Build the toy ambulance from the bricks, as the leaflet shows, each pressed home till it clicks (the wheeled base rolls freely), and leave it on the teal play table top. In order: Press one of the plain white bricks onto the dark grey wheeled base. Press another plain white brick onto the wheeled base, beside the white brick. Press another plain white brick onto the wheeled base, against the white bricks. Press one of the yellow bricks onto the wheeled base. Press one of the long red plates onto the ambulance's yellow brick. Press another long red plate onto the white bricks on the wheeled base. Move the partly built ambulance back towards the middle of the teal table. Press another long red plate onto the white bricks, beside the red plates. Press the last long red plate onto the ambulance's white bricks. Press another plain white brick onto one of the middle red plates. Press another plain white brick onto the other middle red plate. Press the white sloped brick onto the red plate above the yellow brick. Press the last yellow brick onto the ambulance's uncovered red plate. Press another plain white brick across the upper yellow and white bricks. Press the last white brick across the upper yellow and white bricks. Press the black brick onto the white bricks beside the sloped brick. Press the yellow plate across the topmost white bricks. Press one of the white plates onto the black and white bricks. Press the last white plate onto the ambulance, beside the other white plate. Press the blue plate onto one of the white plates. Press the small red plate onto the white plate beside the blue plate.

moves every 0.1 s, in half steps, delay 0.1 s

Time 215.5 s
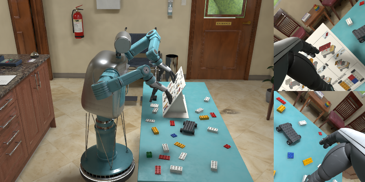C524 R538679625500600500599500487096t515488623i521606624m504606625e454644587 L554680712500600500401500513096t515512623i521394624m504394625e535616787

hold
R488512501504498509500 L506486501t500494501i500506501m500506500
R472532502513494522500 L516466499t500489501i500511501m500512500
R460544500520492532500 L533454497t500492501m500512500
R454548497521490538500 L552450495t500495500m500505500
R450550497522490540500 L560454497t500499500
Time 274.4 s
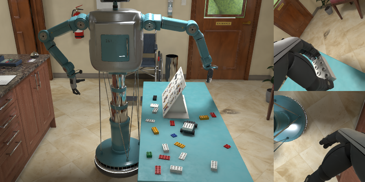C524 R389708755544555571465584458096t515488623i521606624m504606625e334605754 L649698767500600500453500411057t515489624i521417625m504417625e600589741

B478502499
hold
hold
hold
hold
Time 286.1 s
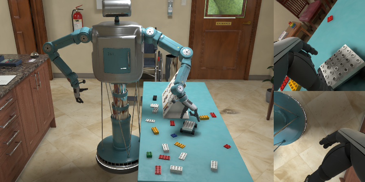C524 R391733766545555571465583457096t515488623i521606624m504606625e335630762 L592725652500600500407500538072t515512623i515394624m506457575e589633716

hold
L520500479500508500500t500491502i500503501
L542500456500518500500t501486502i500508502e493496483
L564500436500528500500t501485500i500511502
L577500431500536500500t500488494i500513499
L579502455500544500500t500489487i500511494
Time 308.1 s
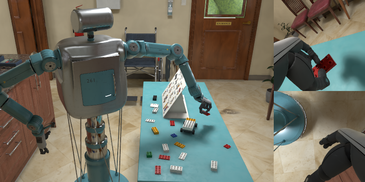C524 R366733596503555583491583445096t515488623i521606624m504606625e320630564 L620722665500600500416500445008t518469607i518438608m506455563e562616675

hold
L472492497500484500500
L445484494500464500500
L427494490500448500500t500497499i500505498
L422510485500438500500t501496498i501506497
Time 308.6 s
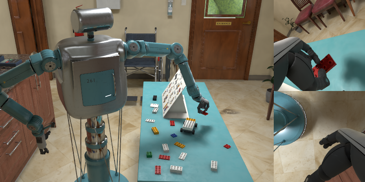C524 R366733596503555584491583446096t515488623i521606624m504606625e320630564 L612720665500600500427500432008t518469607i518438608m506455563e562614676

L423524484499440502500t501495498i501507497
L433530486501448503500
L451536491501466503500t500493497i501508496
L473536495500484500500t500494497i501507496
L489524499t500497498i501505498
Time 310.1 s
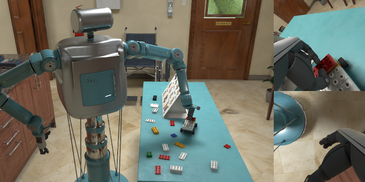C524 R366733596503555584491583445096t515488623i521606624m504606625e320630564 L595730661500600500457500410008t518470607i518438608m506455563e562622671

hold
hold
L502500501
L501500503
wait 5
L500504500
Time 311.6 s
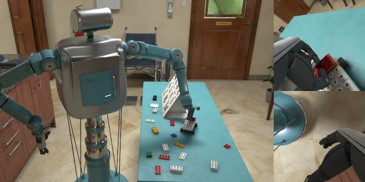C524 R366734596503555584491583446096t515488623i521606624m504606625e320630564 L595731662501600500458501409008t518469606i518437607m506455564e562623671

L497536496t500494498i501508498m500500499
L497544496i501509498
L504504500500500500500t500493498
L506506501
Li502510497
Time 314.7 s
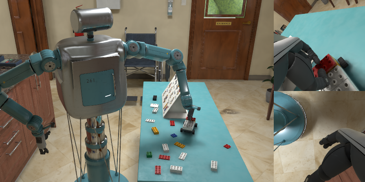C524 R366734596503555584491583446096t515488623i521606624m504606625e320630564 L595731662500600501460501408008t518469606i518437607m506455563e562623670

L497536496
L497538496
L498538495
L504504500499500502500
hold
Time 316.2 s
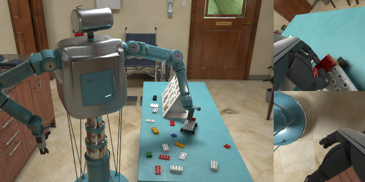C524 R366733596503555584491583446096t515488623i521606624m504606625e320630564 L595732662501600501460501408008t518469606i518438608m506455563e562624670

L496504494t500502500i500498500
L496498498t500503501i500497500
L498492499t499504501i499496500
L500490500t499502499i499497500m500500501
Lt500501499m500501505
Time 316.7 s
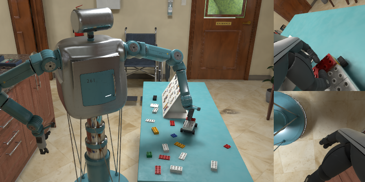C524 R366733596503555583491583445096t515488623i521606624m504606625e320630564 L594731661500600500460500408012t518472607i518435607m506455563e562623671

Lm500502507
Lm500501507
Lm500500506
hold
Lm500500503e496504507
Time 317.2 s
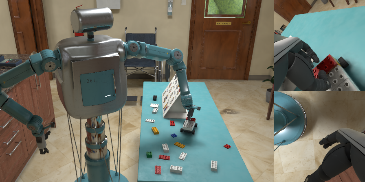C524 R366733596503555583491583445096t515488623i521606624m504606625e320630564 L594731661500600500460500408013t517473606i517433607m506457571e562623671

hold
Le491510513
Le489512517
Le489512517
Le491512513
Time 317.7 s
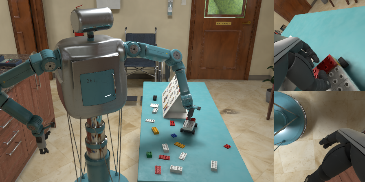C524 R366733596503555584491583445096t515488623i521606624m504606625e320630564 L594731661500600500460500408013t517473606i517433607m506457574e560625673

Le488512514
Le488512514
Le484516519
Le485518517
Le482520518
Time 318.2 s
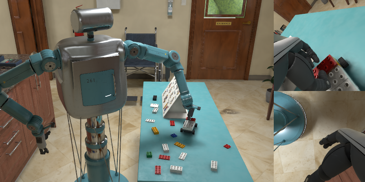C524 R366733596503555584491583446096t515488623i521606624m504606625e320630564 L594731661499600500460500408013t517473606i517433607m506457574e557629677

Le479524519
Le477528520
Le472532520
Le477526515
hold
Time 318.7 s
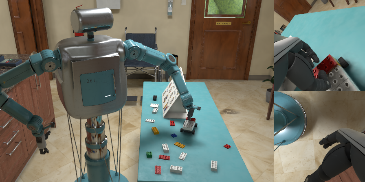C524 R366733596503555583491583445096t515488623i521606624m504606625e320630564 L594731661499600500460500408013t517473606i517433607m506457574e551637683

hold
hold
L502470510498500499500i500499500
L498444521
L477448529
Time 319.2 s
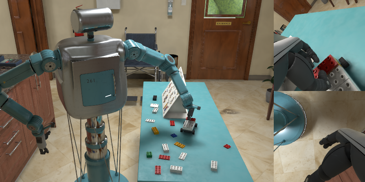C524 R366733596503555584491583446096t515488623i521606624m504606625e320630564 L594728662500600500460500408013t517473606i517433607m506457574e551634684

L454468528500500500500e530408499
L439490523500508500500e531422482
L430516514502526501500e510470494
L433532509502546501500
L449532503499560502500
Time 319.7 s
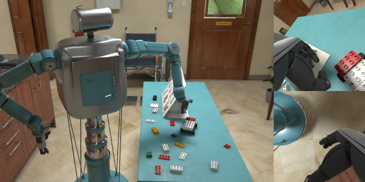C524 R366733596503555584491583446096t515488623i521606624m504606625e320630564 L581723668501600500448500415014t517473606i517432607m506457574e556616686

L461526503499568502500
L468524502500572500500
L468524502500572500500
L470524503500572500500
L472524502500568500500
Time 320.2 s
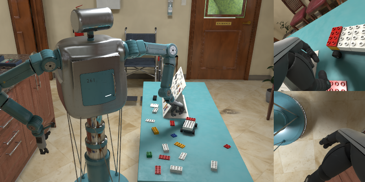C524 R366733596503555584491583446096t515488623i521606624m504606625e320630564 L571730669500600500410500456014t517473606i517432607m506457574e554617689

L472526502500560500500
L477530502498546499500
L486534502498528499500
L491530500497514501500
L496516498
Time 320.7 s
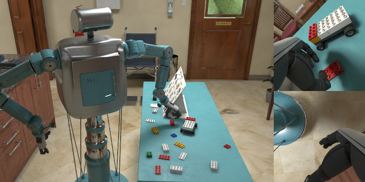C524 R366733596503555583491583445096t515488623i521606624m504606625e320630564 L565737669500600500400500502014t517473606i517432607m506457574e548623695

L500504500500500500500
hold
hold
L500508500
L499516502
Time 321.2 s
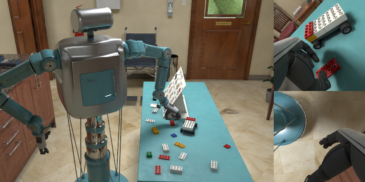C524 R366733596503555584491583446096t515488623i521606624m504606625e320630564 L565739669500600500400500504014t517473606i517432607m506457574e546625697

L499522502
L502522501t500498500i500502500
L500518500t500495500i500504500
L498512499i500504500
L500506500i500504500
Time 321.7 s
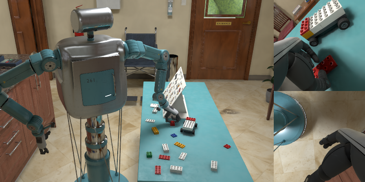C524 R366733596503555583491583445096t515488623i521606624m504606625e320630564 L564745670500600500400500504009t517470606i517435607m506457574e542630698

Lt500502500i501504500
Lt500503500i500500501
Lt500499499i500502499m500500499
L499496502t501495498i501504498m500500497
L499474502t501492497i501506497
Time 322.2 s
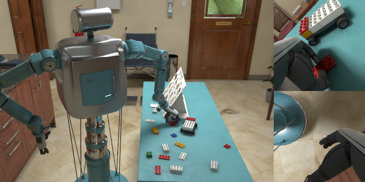C524 R366734596503555584491583446096t515488623i521606624m504606625e320630564 L565745670500600499400500504008t517470606i518438607m507457574e542630698

L504444497500502500500t501495498i501505498m500500497e546440481
L514420489500508500500t500496499i500504499m500500497e580410444
L527412478500516500500t500495498i501505498m500500497e600400396
L551426461500524500500i501506498m500500497e585412386
L576446447500528500500t500494497i501507497m500500497e554432411
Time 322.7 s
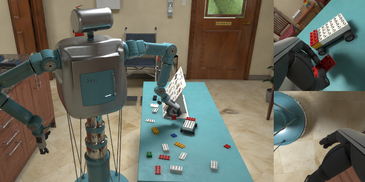C524 R366733596503555584491583446096t515488623i521606624m504606625e320630564 L567730668500600499401500510007t518469606i518438607m507457569e557614686

L588472441502528501500i501506497m500500497e523458458
L591490440502526501500t500497498i501504498m500500497e504484496
L581504447500520500500e494508512
L567512456498516499500i501505498m500499498
L543522472t500496498
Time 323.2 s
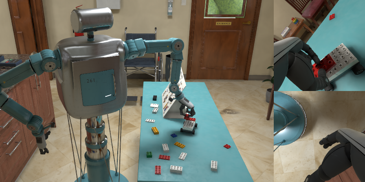C524 R366733596503555584491583446096t515488623i521606624m504606625e320630564 L590723652499600500406499534007t518469606i518438608m507457564e562607677

L522528484500504500500t500495497i501506497m500499499
L507520495t500494497i501507496
Lt500495498i501507497
Lt500498499i501504499
Li501504498
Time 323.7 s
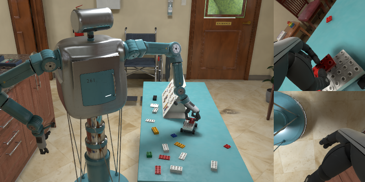C524 R366733596503555584491583446096t515488623i521606624m504606625e320630564 L595728649499600500407499537008t518469607i518438608m507455563e559613682

L500502500
L500506500500504500500
L500508500500506500500
L500510500
L500510500
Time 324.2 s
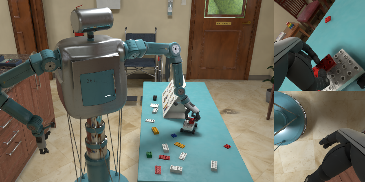C524 R366733596503555584491583446096t515488623i521606624m504606625e320630564 L595729649499600500408499539008t518469607i518438608m507455563e559614682

hold
L498504499
hold
L500500500
hold
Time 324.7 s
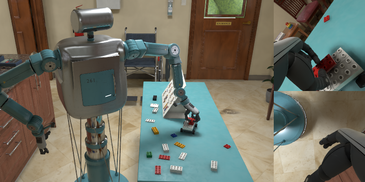C524 R366733596503555584491583446096t515488623i521606624m504606625e320630564 L594730648499600500408499540008t518469607i518438608m507455563e558616683

hold
L502500501
hold
hold
L499502502
L501504503
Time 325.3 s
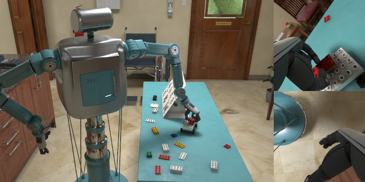C524 R366733596503555584491583446096t515488623i521606624m504606625e320630564 L595730649499600500408499540008t518469607i518438608m507455563e558616684

hold
L500504500
L500508500
L500514500
L500518500t499496498i501505498
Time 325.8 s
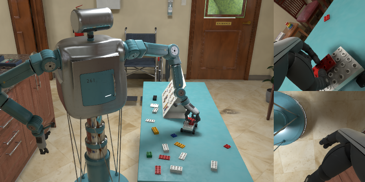C524 R366734596503555583491583445096t515488623i521606624m504606625e320630564 L595731649499600500408499540008t518469606i518438607m507455563e557618684

L500526500
L501532503t500494498i501506499
L501534503i501507498
L502536505t501493498
L506504501t501492498i501508498
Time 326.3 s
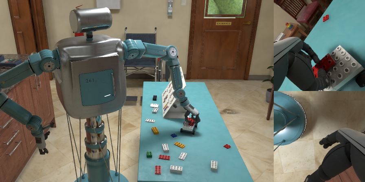C524 R365734596503555584491583446096t515488623i521606624m504606625e320630564 L595733648500600499408500540008t518469605i518437606m507455563e556621685

L507506499
L505510498498500499500
L504510500
hold
L506508501
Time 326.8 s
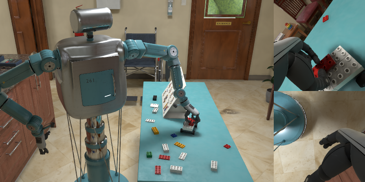C524 R366734596503555583491583445096t515488623i521606624m504606625e320630564 L595732648499600499408500540008t518470606i518438607m507455563e556620685

L505506503
L504504502
L502502501
hold
L500500500
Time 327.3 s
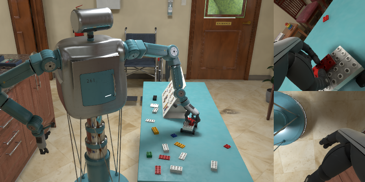C524 R366734596503555584491583446096t515488623i521606624m504606625e320630564 L595732648499600499408500540008t518469606i518438607m507455563e556619685

L501502503t500496498i500504498
L502506505502498501500t500501500i500501500
L501506507i500499500
L500502504t500502500i500498500
L498498504t500503500i500497500
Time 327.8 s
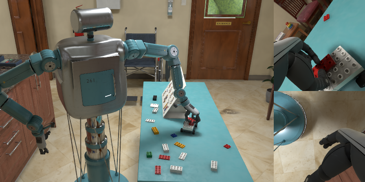C524 R366733596503555584491583446096t515488623i521606624m504606625e320630564 L595732649499600500408499539008t517470606i518438607m507455563e556619685

L497492501t500504501i500496500
L498490499t500504500
hold
hold
hold
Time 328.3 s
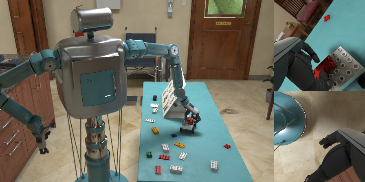C524 R366733596503555584491583446096t515488623i521606624m504606625e320630564 L595731649499600500408499539015t517475607i518434607m507455563e557617684

L489480481
L476464459500498500500
L457470429500496500500
L442486406500494500500t499500499
L433496392500492500500
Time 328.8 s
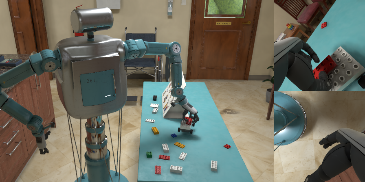C524 R366733596503555584491583446096t515488623i521606624m504606625e320630564 L588726638500600500407500537015t517475606i518434607m507455563e559613681

L431500389500492500500
L431500389500492500500t500499500
L431500389500492500500e466606469
L433500388500490500500
L433500388500490500500
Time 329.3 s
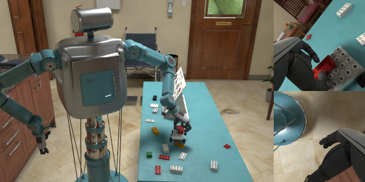C524 R366733596503555583491583445096t515488623i521606624m504606625e320630564 L570726609500600500404500530015t517474606i518434607m507455563e551637681

L432500390500490500500
L432498390500490500500t501499500
L432498390500490500500
L432500390500490500500e452558391
L432500390500490500500e451544388
